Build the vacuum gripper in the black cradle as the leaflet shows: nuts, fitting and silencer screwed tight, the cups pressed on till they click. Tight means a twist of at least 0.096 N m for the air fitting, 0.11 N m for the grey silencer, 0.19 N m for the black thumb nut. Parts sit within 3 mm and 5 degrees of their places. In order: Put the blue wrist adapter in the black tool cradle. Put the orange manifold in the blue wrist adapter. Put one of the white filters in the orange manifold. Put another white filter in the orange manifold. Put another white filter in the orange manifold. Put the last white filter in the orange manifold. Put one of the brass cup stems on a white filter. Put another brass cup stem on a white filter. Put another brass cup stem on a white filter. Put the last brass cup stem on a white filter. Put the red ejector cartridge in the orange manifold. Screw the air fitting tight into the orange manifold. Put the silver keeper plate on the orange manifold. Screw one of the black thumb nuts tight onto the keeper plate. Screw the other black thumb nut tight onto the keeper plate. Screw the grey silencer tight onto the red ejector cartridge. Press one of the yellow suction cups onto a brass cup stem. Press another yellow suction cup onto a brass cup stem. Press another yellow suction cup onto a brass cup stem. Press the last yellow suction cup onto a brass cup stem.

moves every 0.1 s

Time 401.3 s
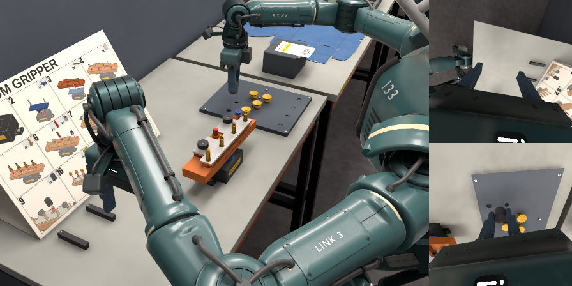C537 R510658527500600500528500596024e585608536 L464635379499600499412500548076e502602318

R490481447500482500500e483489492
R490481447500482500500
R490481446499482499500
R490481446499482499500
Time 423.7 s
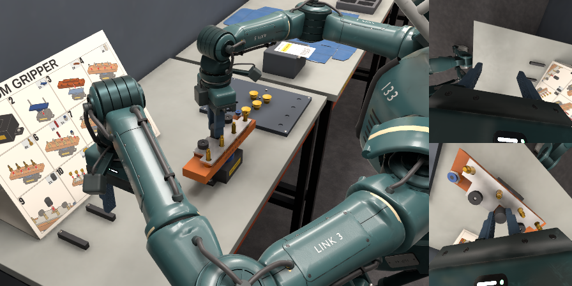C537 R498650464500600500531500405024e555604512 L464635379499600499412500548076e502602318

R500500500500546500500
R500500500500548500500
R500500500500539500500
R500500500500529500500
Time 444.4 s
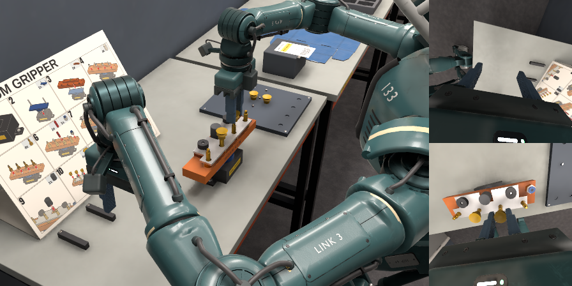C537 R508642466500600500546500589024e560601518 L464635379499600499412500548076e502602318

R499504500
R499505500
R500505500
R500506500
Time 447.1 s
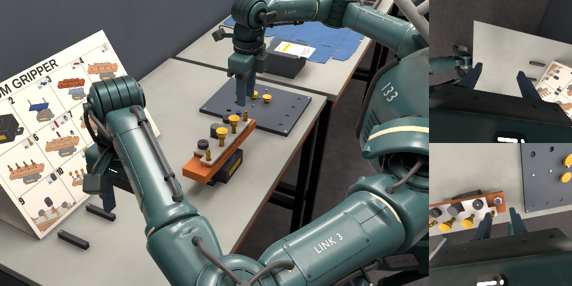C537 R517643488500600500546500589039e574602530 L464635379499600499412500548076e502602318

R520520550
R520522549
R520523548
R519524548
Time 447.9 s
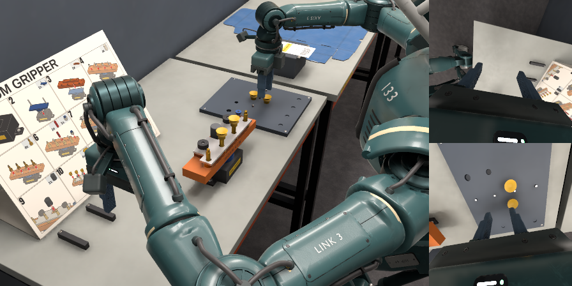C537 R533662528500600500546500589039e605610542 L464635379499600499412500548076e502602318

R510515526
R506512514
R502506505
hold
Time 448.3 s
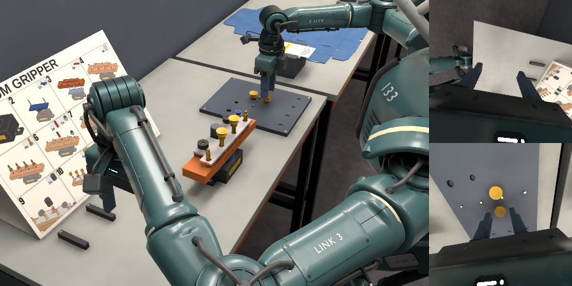C537 R535666533500600500546500589039e609612542 L464635379499600499412500548076e502602318

hold
hold
R500500500
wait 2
R500507500
R500513499
R500515499
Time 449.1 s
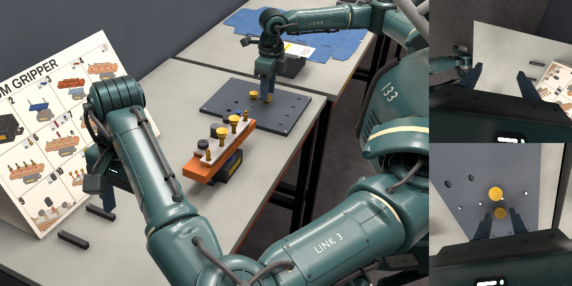C537 R535668533500600500546500589039e609613542 L464635379499600499412500548076e502602318

R500512500
R500507500
R500503500
hold
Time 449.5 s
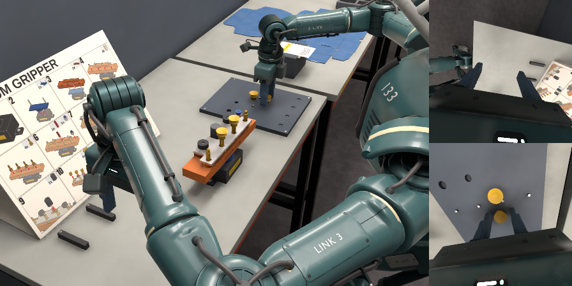C537 R535672533500600500546500589039e609614542 L464635379499600499412500548076e502602318

R500500500500500500461
hold
hold
hold
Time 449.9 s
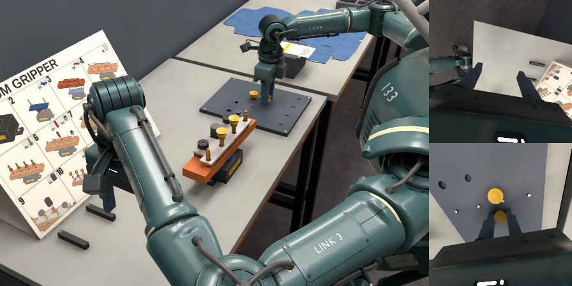C537 R535672533500600500546500589025e609614542 L464635379499600499412500548076e502602318

hold
hold
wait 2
R500492500
R498483497e500491501
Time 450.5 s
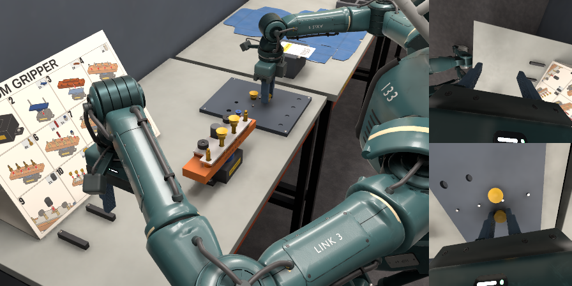C537 R535669533500600500546500589024e609613542 L464635379499600499412500548076e502602318

R493477486
R488476473
R484475462
R481476456
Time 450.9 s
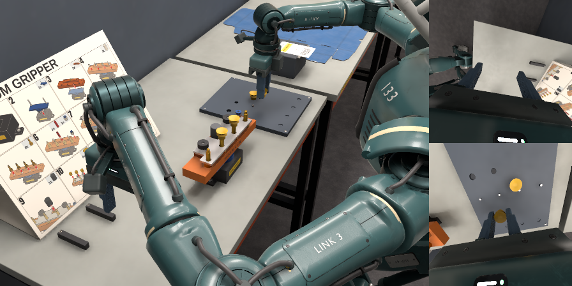C537 R530659521500600500546500589024e603610542 L464635379499600499412500548076e502602318

R479476453
R479477453
R479476453
R480477453
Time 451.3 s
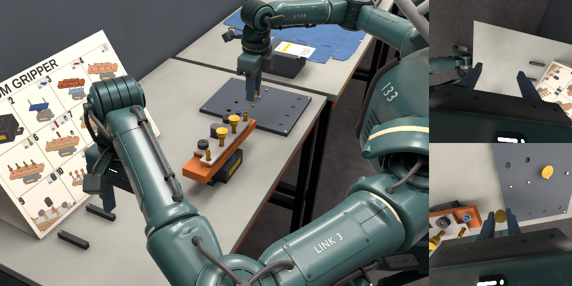C537 R521649501500600501546499589024e588607537 L464635379499600499412500548076e502602318

R479477453
R479478453
R479480452e463484475
R479483451e465478472
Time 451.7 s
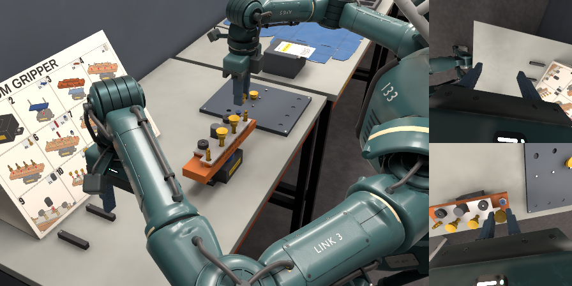C537 R512641481500600500546499589024e571602528 L464635379499600499412500548076e502602318

R478489450e466480469
R477495449e467488466
R478499449e468494463
R478500450e471495461
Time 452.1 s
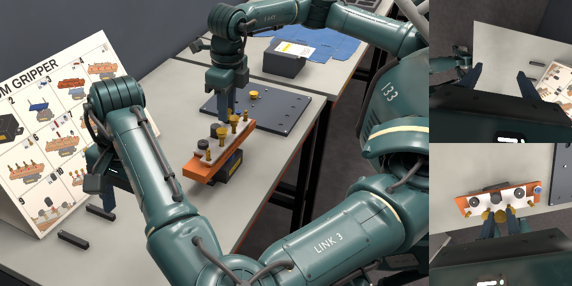C537 R503638460501600500546499589024e557596513 L464635379499600499412500548076e502602318

R481500456e476498464
R484501463e482499469
R486503469
R488505473
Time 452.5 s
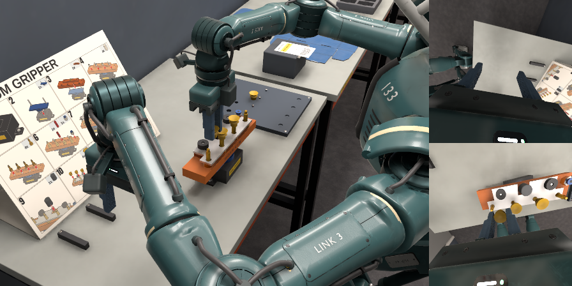C537 R496639445501600500546499589024e548595499 L464635379499600499412500548076e502602318

R492509481
R496511491
R498507498
hold
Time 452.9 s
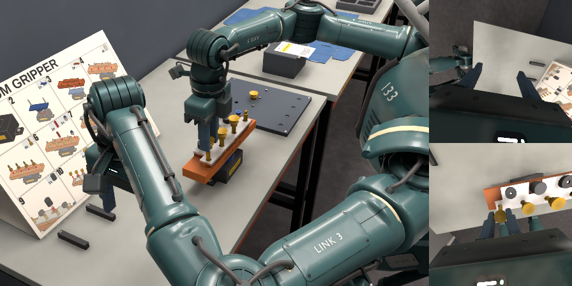C537 R494642441500600500546500589024e546597494 L464635379499600499412500548076e502602318

R500500500
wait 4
R500501500
R499502501
R499503502
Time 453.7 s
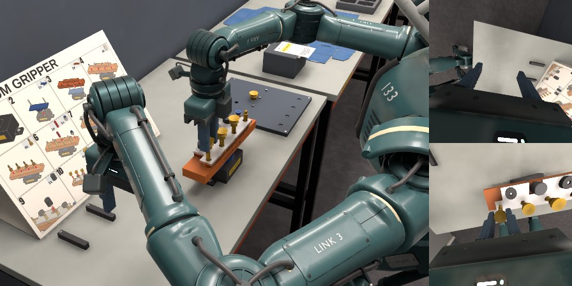C537 R494643441500600500546500589024e546597494 L464635379499600499412500548076e502602318

R499504501
R500505500
R500505500
R500505500
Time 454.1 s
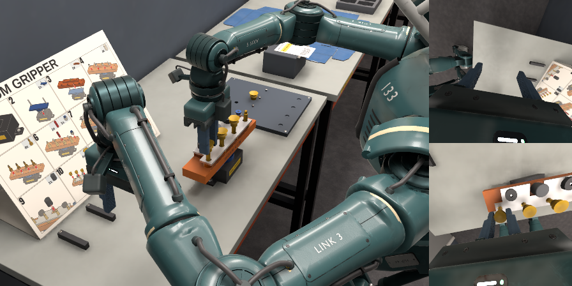C537 R494645442500600500546500589024e546598494 L464635379499600499412500548076e502602318

R500505500
R500504500
R500503500
hold
hold
R500500500
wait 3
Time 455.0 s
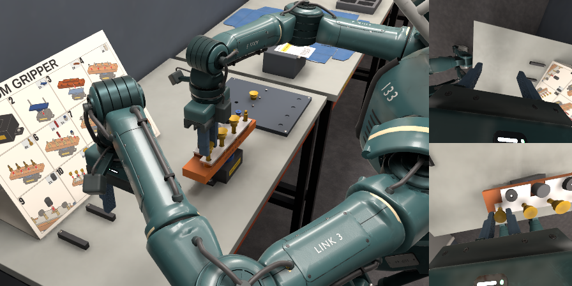C537 R494646442500600500546499589024e546598494 L464635379499600499412500548076e502602318

R500500500500500500515
R500500500500500500509
hold
hold
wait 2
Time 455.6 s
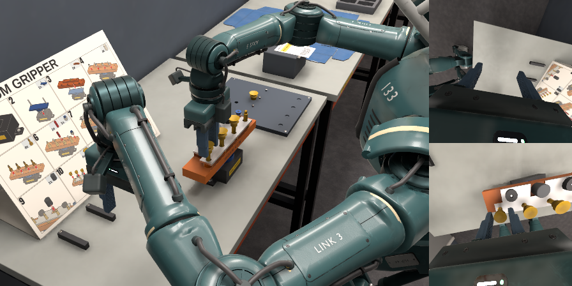C537 R494646442500600500546499589033e546598494 L464635379499600499412500548076e502602318

R500494500
R500487502
R503484509
R506486519499500500506
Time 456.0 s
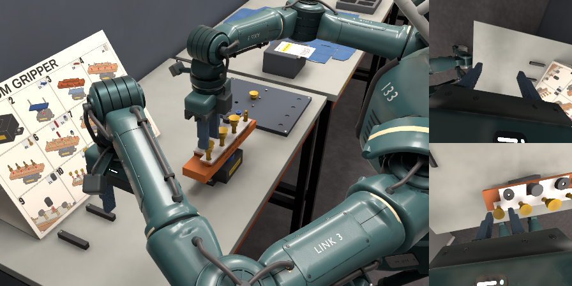C537 R495641444500600500546500589034e546596495 L464635379499600499412500548076e502602318

R511491534
R515497546
R517500554
R517502552
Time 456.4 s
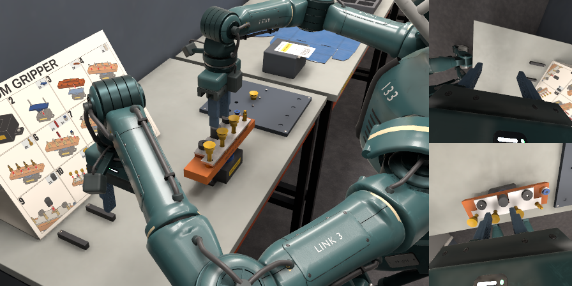C537 R501639463500600499546501589039e554596510 L464635379499600499412500548076e502602318

R517502551
R517504552
R517509551
R516514550
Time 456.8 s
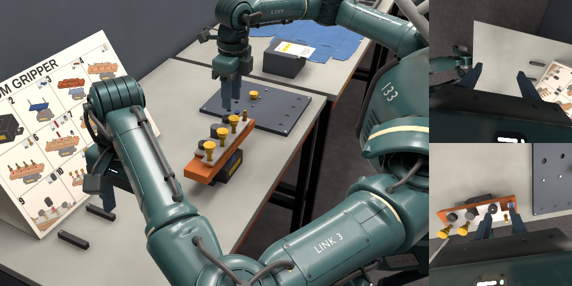C537 R508642484500600499546501589039e567599524 L464635379499600499412500548076e502602318

R516518549501500500500
R516520549
R516520548
R516520548
